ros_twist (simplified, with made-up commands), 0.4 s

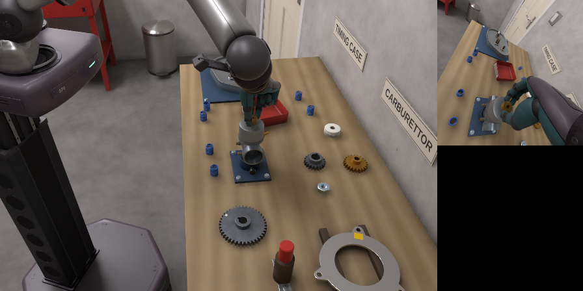R 558 94 158, 1 0 -100, 1 100 0, 19, tips 17 28 124, 23 62 125, 6 62 125, -9 41 58, -21 39 53. Base. Camera 714 -616 687, -24 72 -65, 95 31 -2

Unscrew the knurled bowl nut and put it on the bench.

twist: {linear: {x: -0.001, y: -0.001, z: 0.000}, angular: {x: 0.00, y: -0.01, z: 2.23}}
gripper: {position: 0.004}
thumb: {thumb_x: -0.003, thumb_y: 0.002, thumb_z: -0.002}
index: {index_x: 0.000, index_y: 0.000, index_z: 0.000}
middle: {middle_x: -0.001, middle_y: 0.003, middle_z: 0.002}
ring: {ring_x: -0.001, ring_y: 0.002, ring_z: -0.003}
little: {little_x: -0.001, little_y: 0.003, little_z: -0.002}
cmd_vel: {linear: {x: 0.000, y: 0.000}, angular: {z: 0.000}}
